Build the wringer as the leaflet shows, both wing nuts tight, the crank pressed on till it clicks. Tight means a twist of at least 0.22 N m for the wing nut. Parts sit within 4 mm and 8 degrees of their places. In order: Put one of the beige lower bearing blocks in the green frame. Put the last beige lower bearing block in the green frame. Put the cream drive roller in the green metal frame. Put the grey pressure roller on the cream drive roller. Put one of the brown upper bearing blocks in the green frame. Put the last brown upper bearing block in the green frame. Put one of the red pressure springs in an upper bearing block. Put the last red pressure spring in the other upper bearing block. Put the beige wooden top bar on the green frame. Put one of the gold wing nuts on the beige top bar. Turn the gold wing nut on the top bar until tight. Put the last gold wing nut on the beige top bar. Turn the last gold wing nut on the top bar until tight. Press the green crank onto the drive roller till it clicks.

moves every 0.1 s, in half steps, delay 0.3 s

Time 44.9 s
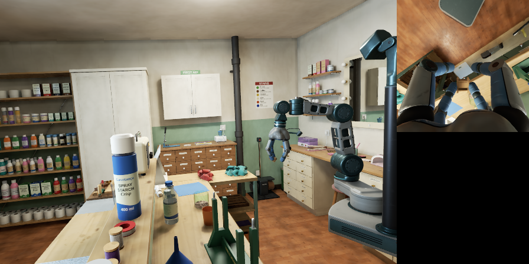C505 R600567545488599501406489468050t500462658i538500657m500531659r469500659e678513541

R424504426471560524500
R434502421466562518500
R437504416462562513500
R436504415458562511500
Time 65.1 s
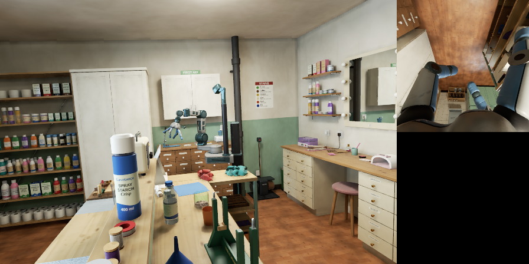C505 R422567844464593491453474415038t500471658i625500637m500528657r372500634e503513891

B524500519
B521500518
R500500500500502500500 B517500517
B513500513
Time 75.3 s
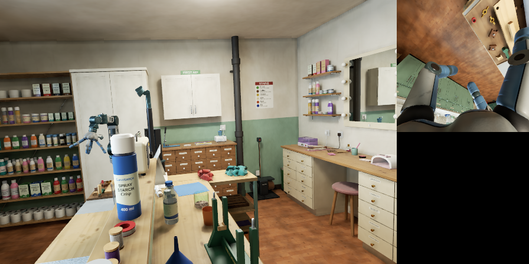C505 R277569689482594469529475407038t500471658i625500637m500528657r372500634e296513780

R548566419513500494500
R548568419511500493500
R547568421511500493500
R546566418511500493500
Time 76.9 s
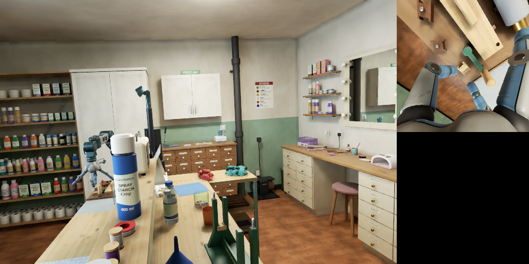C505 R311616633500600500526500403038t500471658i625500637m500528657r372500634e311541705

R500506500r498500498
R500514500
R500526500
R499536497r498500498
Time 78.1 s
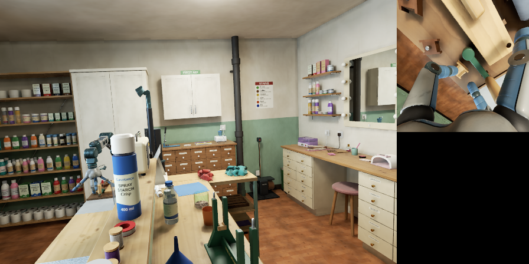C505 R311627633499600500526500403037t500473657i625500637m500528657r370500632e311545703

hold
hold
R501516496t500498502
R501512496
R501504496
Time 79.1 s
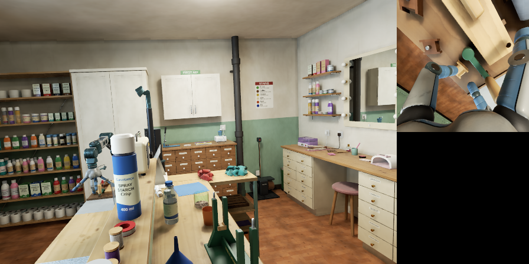C505 R311627632499600501526501403038t500472658i625500637m500528657r370500632e311545702

R500470500
R502482501
R500492500
hold
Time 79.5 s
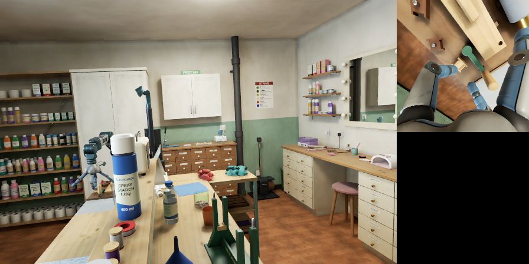C505 R311618632499600500526500403039t500471658i625500637m500528657r370500632e311543704

hold
hold
R499504504
R499510508501500498500
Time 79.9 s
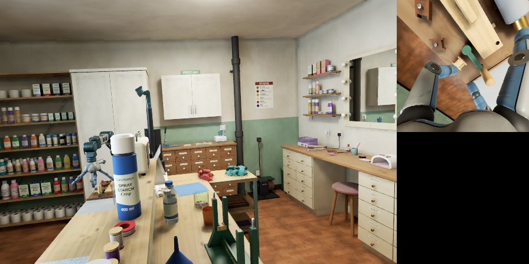C505 R311616632499600500526500403039t500471658i625500637m500528657r370500632e311543704

R497518514
R498526518
R499532516
R500534513
R497532508
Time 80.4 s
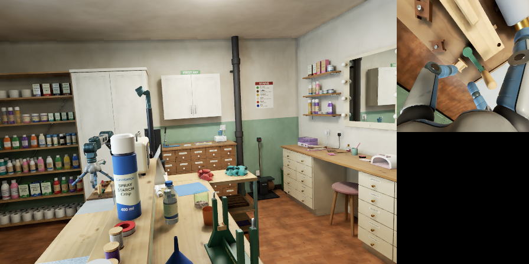C505 R311618634500600500526500403039t500471658i625500637m500528657r370500632e310542705

R499530504
R499524502
R499520502
R500514500
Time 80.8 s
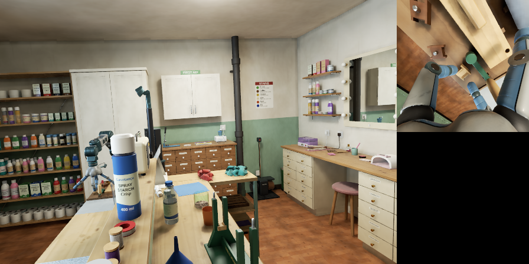C505 R310625636500600500526500403039t500471658i625500637m500528657r370500632e309542706

R500508500
hold
hold
Rt500504501m500498501
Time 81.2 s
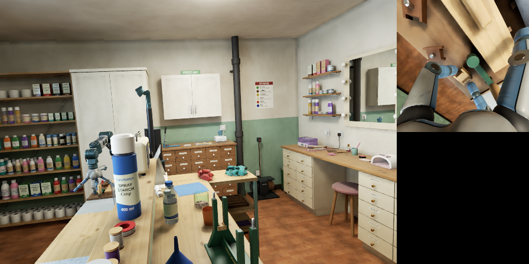C505 R310629637500600500526500403039t500471658i625500637m500528657r370500632e309543706

R500500500
Rt500505500m500498500
Rt500506498m500498500
Rm500498500
Rt500503499m500498500
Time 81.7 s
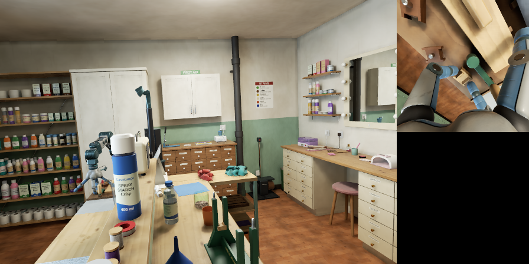C505 R310630637500600500526500403035t500474659i625500637m500527658r370500632e309543706

Rm500498500
Rm500498500
Rm500498500
Rm500497500
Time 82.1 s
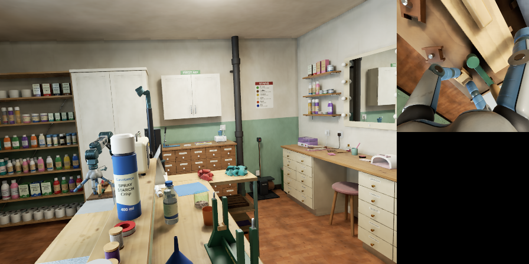C505 R310630637500600500526500403027t500479657i625500637m500525658r370500632e309543706

hold
Rm500497500
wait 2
Rt500501500m500497500
Rt500502501
hold
Rt500503500m500497499
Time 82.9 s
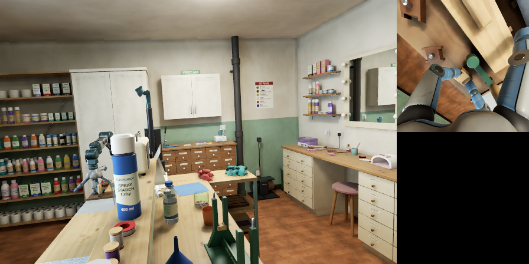C505 R310630637500600500526500403023t500479657i625500637m500521659r370500632e309543706

Rm500496499
Rt500502498m500495498
R500498500
R497496501
R494494504
R489494507
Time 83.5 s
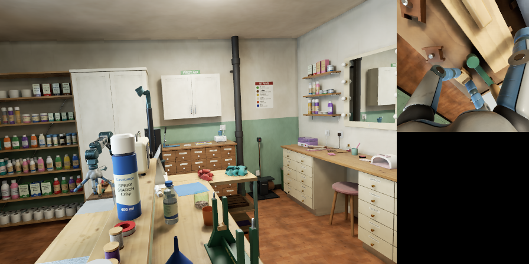C505 R310630637500600500526500403022t500480658i625500637m500521659r370500632e309543706

R485496508
R485500508
R487502508
R489502507
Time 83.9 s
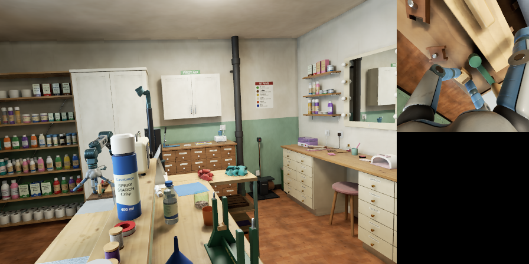C505 R309629637500600500526500403022t500480658i625500637m500520659r370500632e308543706

R492504504
R496506501
hold
hold
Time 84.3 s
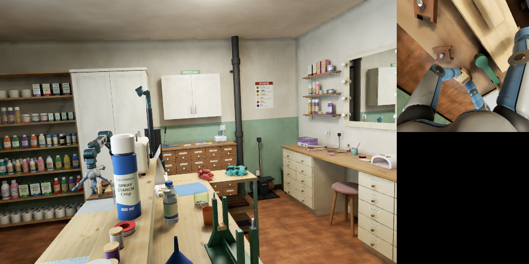C505 R306629639500600500526500403022t500480658i625500637m500520659r370500632e306542708

hold
Rt500497499m500503500
hold
Rt500497499
Rt500496499m500503500
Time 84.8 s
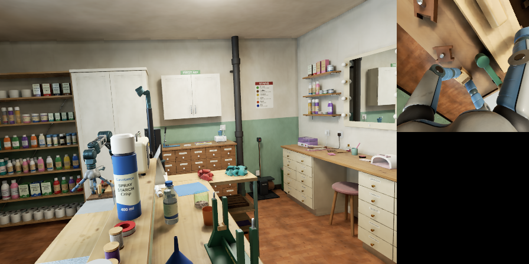C505 R306630639500600500526500403022t500480658i625500637m500520659r370500632e306542708

Rt500495500
Rt500493501m500502499
Rm500502499
Rm500502500
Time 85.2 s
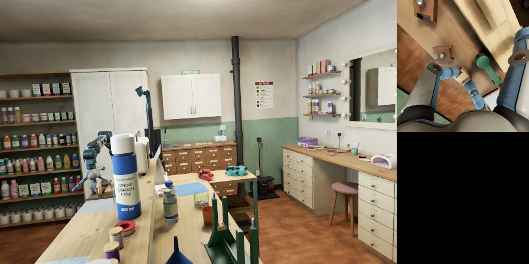C505 R306630639500600500526500403028t500476656i625500637m500523659r370500632e306542708

Rm500502499
Rm500502499
Rm500502499
Rm500503500
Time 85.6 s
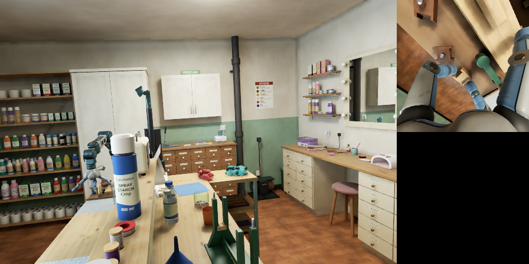C505 R306630639500600500526500403038t500469657i625500637m500526658r370500632e306542708

Rt500492500i471500518m500511500r528500521
R500496500i456500521r549500526
R500492500t500494500i461500517
R499482502i473500508
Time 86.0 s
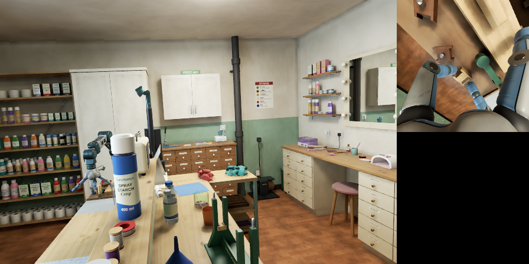C505 R306630639500600500526500403041t500469657i625500637m500529657r370500632e306542708

R497472501i479500504r516500502
R500456500i484500501r513500500
R502444501i487500500r512500500
R500438500i488500500r512500500
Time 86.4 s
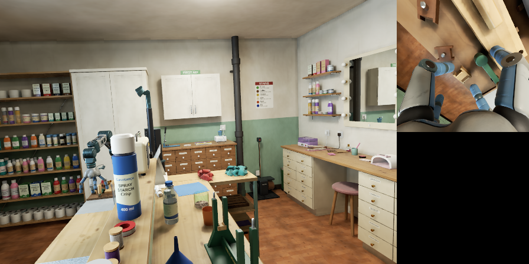C505 R306627639501600500526500403058t500461657i584500657m500538657r417500657e306541708

R498440499500504500500i487500500r513500500
R501448498500512500500i487500500r512500500
R501460498498522499500i488500500r512500500
R501476498496534499500i488500500r512500500
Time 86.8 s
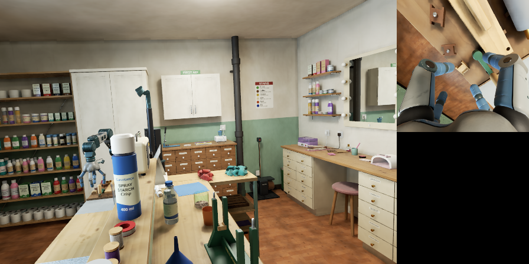C505 R306615639500600500526500403058t500461657i567500657m500538657r432500657e307538710

R501488498495544496500i488500500r512500500
R501496498493550496500i488500500r512500500
R501500498493552496500i488500500r512500500
R501500498492554493500t500503499i497500499m500496499r503500499
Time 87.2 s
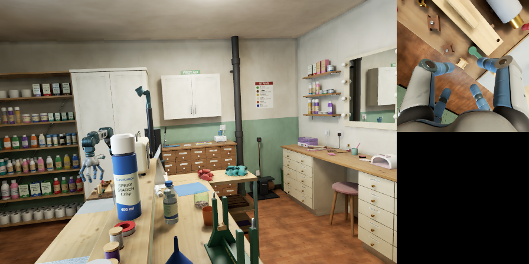C505 R306608639501600497506497400058t500461657i553500657m500538657r446500657e307535712

R501502498492554493500t500511497i487500496m500484495r513500496
R499502497494554492500t500501500i497500500m500497500r504500500
R501500498494554492500t500506498i486500497m500491497r514500497e492496512
R501500496492554491500t500493502i502500502m500509503r499500502
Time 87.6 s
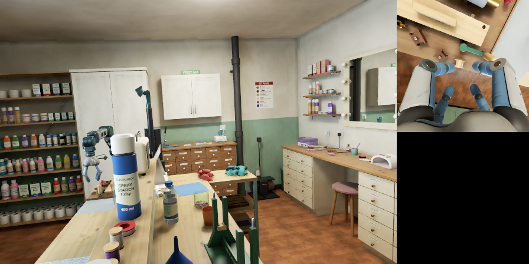C505 R306608638503600491468493406054t500463657i542500657m500536657r457500657e306532714

R499500497493554489500
R501502498494552487500t500494502m500509502
R501502498496552488500
R499500497496554488500
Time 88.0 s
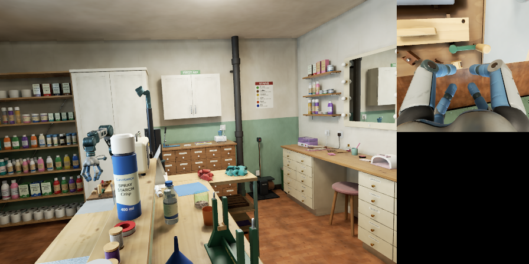C505 R306608637504599485433492426048t500465656i534500656m500532656r465500656e305531717

R501500498494554487500
R501502498494552485500
R501502498494552485500
R499502497497552484500
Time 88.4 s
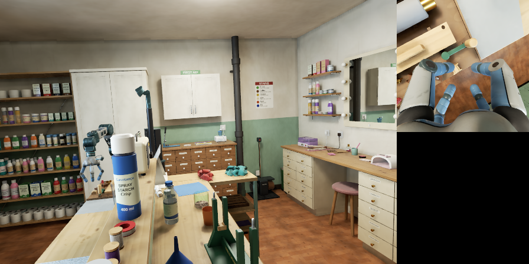C505 R307608636506598480409497458058t500462658i538500657m500538657r462500657e304529719

R501500496495552484500
R499500497495552484500
R500502500496550482500
R501504498497548482500
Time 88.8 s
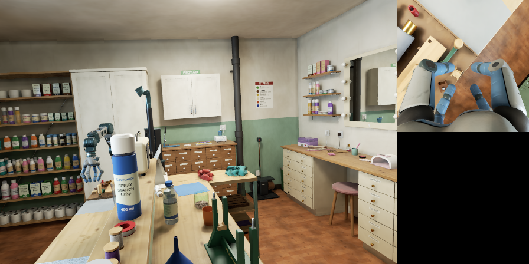C505 R307609636507596474400506495058t500462658i538500657m500538657r462500657e304527722

R501506498497544484500
R501512498498536487500
R501518498497526489500
R501522498498514493500
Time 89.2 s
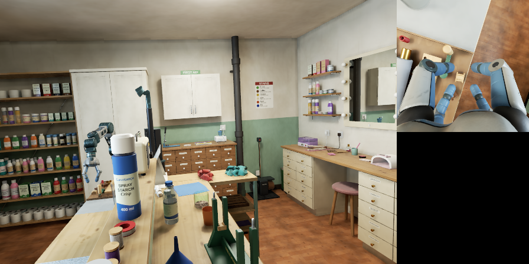C505 R307609635509594468407519531058t500462658i538500657m500538657r462500657e304525724

R500522500
R499518502
R500512500500500500500
hold
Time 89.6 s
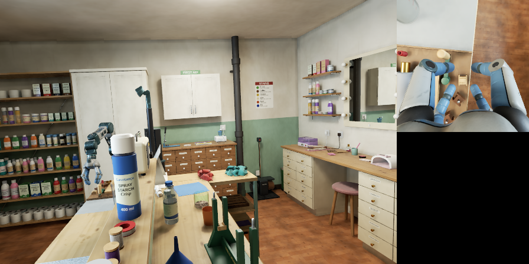C505 R307613634510593465415526545058t500462658i538500657m500538657r462500657e303525724

hold
hold
R499506502
R499516502
R497528501
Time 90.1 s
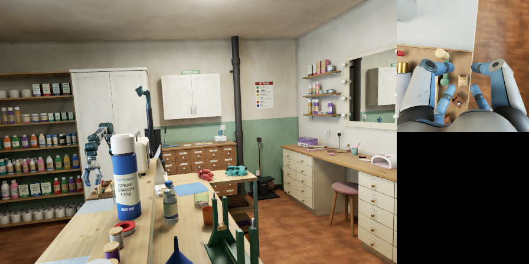C505 R307615634510593466415526545058t500462658i538500657m500538657r462500657e303526723

R497538501
R499540502
R500536500499500502500
R500532500
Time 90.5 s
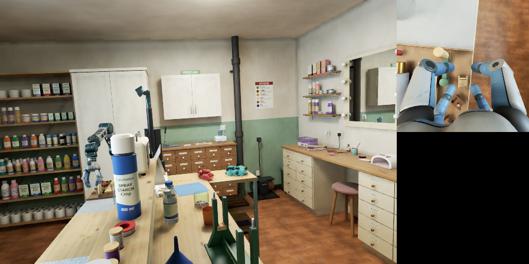C505 R307618635510593466414526545058t500462658i538500657m500538657r462500657e303527722

R500526500
R500518500
R500510500
hold
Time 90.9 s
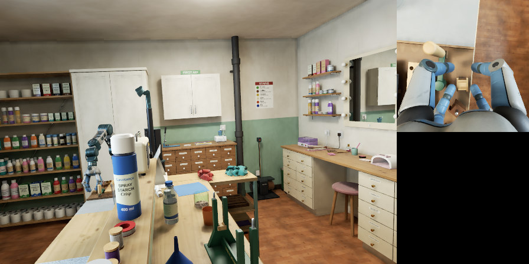C505 R307626635509593466414525545058t500462658i538500657m500538657r462500657e303529719

hold
R499500502
hold
R500500500m500497501r503500501
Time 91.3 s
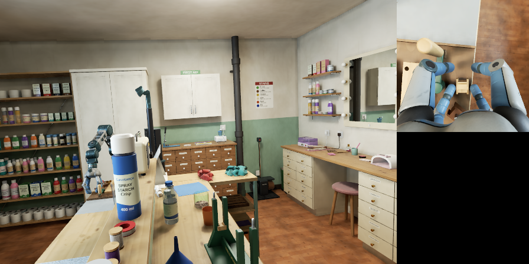C505 R307629635509593466414525545058t500462658i538500657m500538657r462500657e303530718

hold
Rm500497501r503500501
Rm500496500r505500500
Rm500495500r505500499
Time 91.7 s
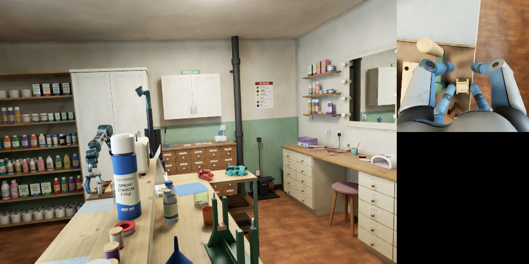C505 R307629635509593465414525545057t500462658i538500657m500537658r463500658e303530718

Rm500495500r506500499
Rm500495499r506500499
Rm500494499
Rm500493498r506500499
Rm500492497r506500498
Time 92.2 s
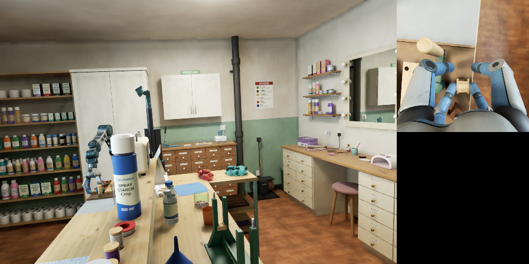C505 R307629635509593466414525545052t500462658i538500657m500533658r468500658e303530718

Rr507500498
Rr508500498
Rm500493498
hold
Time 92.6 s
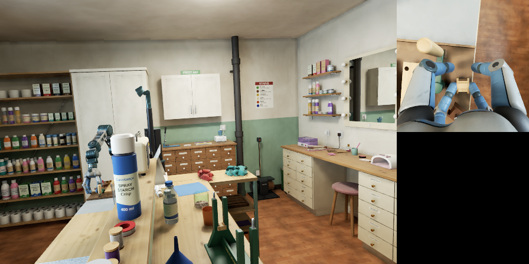C505 R307629635509593466414525545051t500462658i538500657m500531658r469500658e303530718

R500498500
R500492500
R500476500
R499458502500498500500
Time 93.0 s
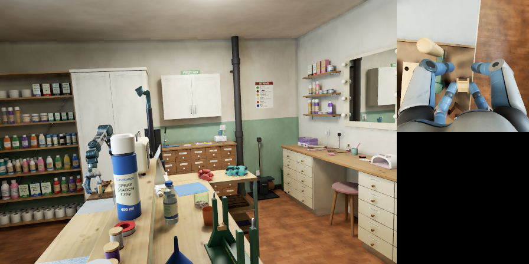C505 R307629635509593466414525545050t500462658i538500657m500531658r469500659e303530718

R494438511501490504500
R489426520499478510500
R482420536497460520500
R472422552497444528500e487468570
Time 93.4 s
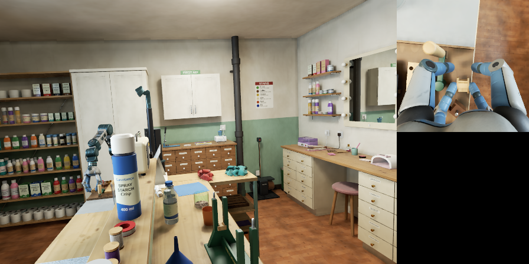C505 R307625635509593466414525545051t500462658i538500657m500531658r469500659e303528720

R463428566499430535500
R458434575499420540500
R460438575501416542500
R459438577502416543500
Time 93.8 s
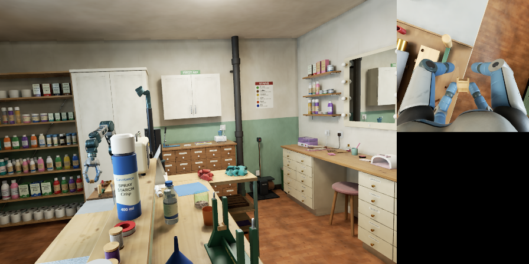C505 R303608642506594465403513519051t500462658i538500657m500531658r469500659e302522732

R457436578505416542500
R458436576508416540500
R458438576509416541500
R459438577511416542500
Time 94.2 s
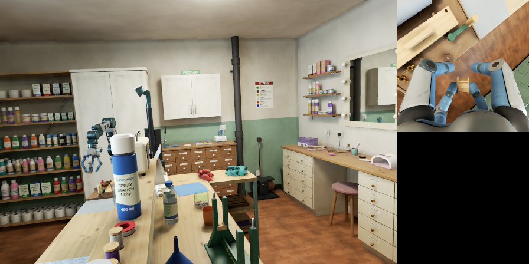C505 R294595657498594466409484461051t500462658i538500657m500531658r469500659e300515750

R459436577513416542500
R458438575513418542500
R463446568515426537500
R468454559515436532500
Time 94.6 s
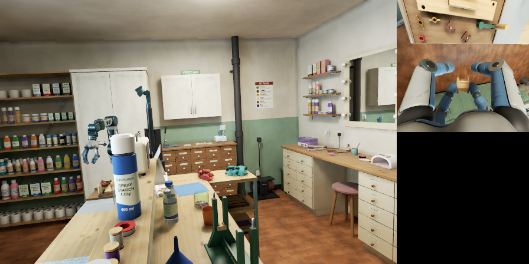C505 R285581674491594466456466417051t500462658i538500657m500531658r469500659e299513767

R478466541511454523500
R485478525508472515500
R492490512504488508500
hold
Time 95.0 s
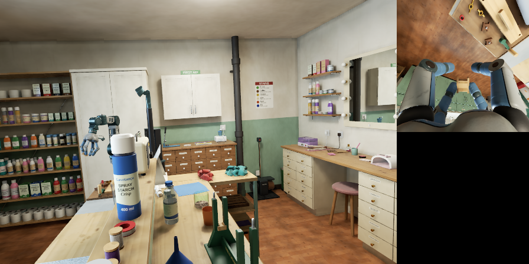C505 R277569688483593467515470406050t500462658i538500657m500531658r469500659e299513780

R500502500502500501500
hold
hold
B497500499
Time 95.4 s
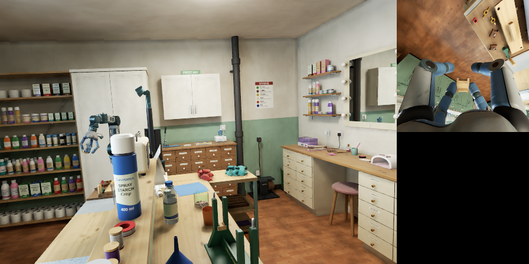C505 R275566692481593468529474408050t500462658i538500657m500531658r469500659e299513782

B493500496
B488500493
B483500490
B478500488
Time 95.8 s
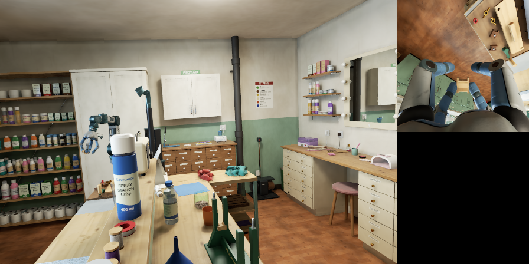C505 R276567692481593468529474408050t500462658i538500657m500531658r469500659e299513782

B473500485
B468501482
B464501479
R499498502 B460501479
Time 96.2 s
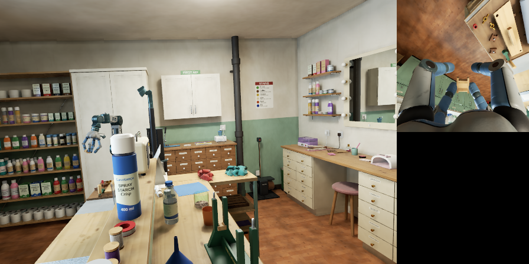C505 R278567698481593469527474407050t500462658i538500657m500531658r469500659e304513788

B455501477
B451501474
B447501472
B444502470
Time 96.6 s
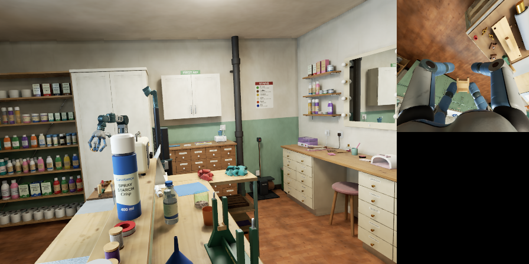C505 R284566712479593470521474406050t500462658i538500657m500531658r469500659e315513800

B441502467
B438502467
B435502467
B433502464
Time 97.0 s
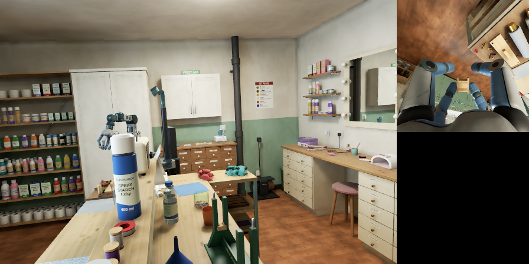C505 R295566731476593472513474404050t500462658i538500657m500531658r469500659e333513816

B431503463
B429503462
B427503462
B427503462
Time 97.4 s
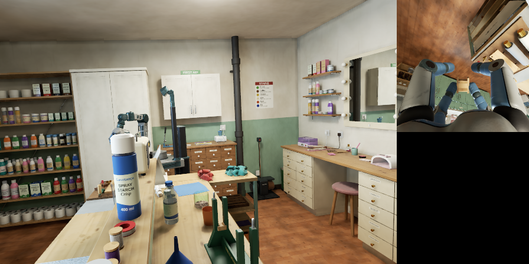C505 R310566754473593475503474403050t500462658i538500657m500531658r469500659e357513834

R500500500 B426503461
B425503462
B425503461
B426503461
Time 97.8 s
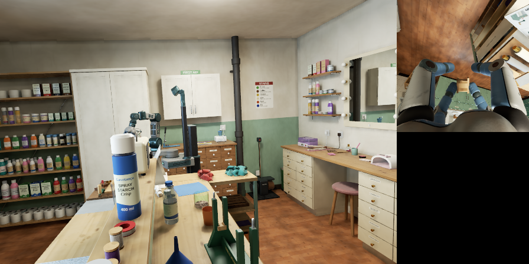C505 R330566778470593478491474404050t500462658i538500657m500531658r469500659e386513852

B427503461
B428503462
B429503463
B431502464
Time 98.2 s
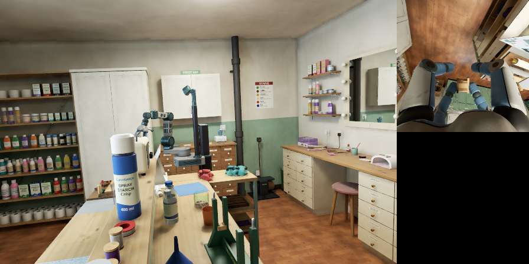C505 R353566799468593482479474406050t500462658i538500657m500531658r469500659e419513866

B433502465
B435502465
B437502466
B440502468
